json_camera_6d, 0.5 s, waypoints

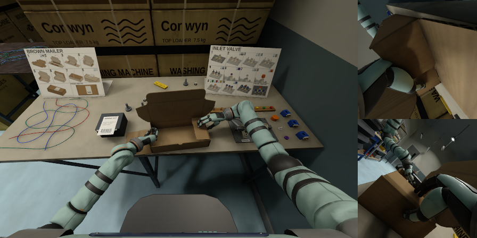R 126 41 657, -56 58 59, -82 -28 -51, 45, tips 13 11 105, 18 68 105, 3 68 105. L -141 60 673, -9 -49 86, -99 8 -6, 0, tips 12 -34 104, 17 -44 106, 2 -44 104. Base. Head 0 49. Camera 1481, 0 -63 -77
{"right": {"position": [0.126, 0.041, 0.657], "rotation": [0.128, 0.765, -0.631, -0.817, -0.279, -0.505], "gripper": 0.045, "thumb": [0.013, 0.011, 0.105], "index": [0.018, 0.068, 0.105], "middle": [0.003, 0.068, 0.105]}, "left": {"position": [-0.141, 0.060, 0.673], "rotation": [0.041, 0.866, 0.499, -0.995, 0.082, -0.062], "gripper": 0.000, "thumb": [0.012, -0.034, 0.104], "index": [0.017, -0.044, 0.106], "middle": [0.002, -0.044, 0.104]}, "base": [0.000, 0.000, 0.000], "head": [0.000, 0.852]}

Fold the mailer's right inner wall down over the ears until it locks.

{"right": {"position": [0.125, 0.049, 0.668], "rotation": [0.127, 0.764, -0.632, -0.918, -0.151, -0.368], "gripper": 0.022, "thumb": [0.013, 0.020, 0.104], "index": [0.018, 0.062, 0.105], "middle": [0.003, 0.064, 0.105]}, "left": {"position": [-0.142, 0.067, 0.679], "rotation": [0.031, 0.839, 0.542, -0.995, 0.078, -0.064], "gripper": 0.000, "thumb": [0.016, -0.062, 0.089], "index": [0.016, -0.023, 0.095], "middle": [0.004, -0.037, 0.100]}, "base": [0.000, 0.000, 0.000], "head": [0.000, 0.852]}
